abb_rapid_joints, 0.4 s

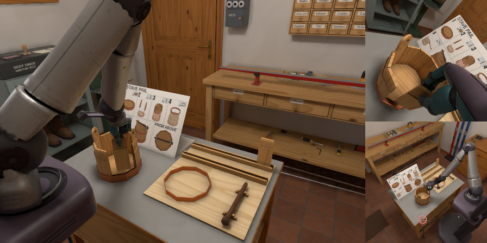R joints 24 47 44 126 23 -16 -65, 444 174 184, 2 2 -100, 73 68 2, 4, tips 15 37 124, 24 56 125, 6 56 124, -10 43 56, -22 42 51. Torso joints 842. Base. Camera -78 -475 669, 74 49 -46, 54 -84 -3
MoveAbsJ [24.0,46.8,44.2,125.6,22.7,-15.7,-65.5], vmax, fine, tool0;
g_MoveTo 3.9;
Set_thumb [15.3,37.4,123.6];
Set_index [24.0,56.2,124.8];
Set_middle [5.8,56.4,124.4];
Set_ring [-10.2,43.4,55.7];
Set_little [-22.0,41.8,50.6];
Set_torso [841.8];
Set_base [0.0,0.0,0.0];

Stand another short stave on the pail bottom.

MoveAbsJ [22.6,49.3,44.6,126.1,23.5,-18.6,-66.7], vmax, fine, tool0;
g_MoveTo 0.0;
Set_thumb [17.3,54.6,117.2];
Set_index [21.7,47.9,121.0];
Set_middle [5.4,48.3,119.9];
Set_ring [-10.3,43.7,55.6];
Set_little [-21.6,41.9,50.5];
Set_base [0.1,0.2,0.0];
